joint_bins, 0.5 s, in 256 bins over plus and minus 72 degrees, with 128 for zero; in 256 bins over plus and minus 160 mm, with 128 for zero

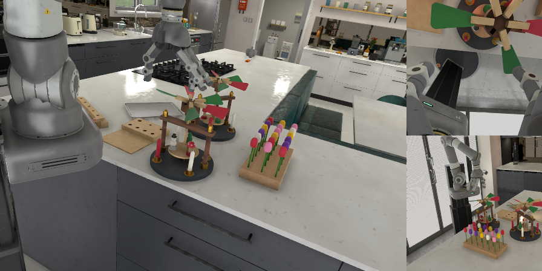R joints -63 -14 -45 126 -32 72 61, 412 75 326, 6 1 -100, 55 -83 3, 131, tips 0 -79 176, 30 122 159, 0 76 178, -30 124 157. Torso joints 880. Base. Camera -23 -698 569, 56 71 -43, 82 -56 14

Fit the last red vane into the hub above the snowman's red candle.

123 129 132 131 137 123 74 220 128 128 128 128 128 128 128 128 128 128 128 128 128 128 128 128
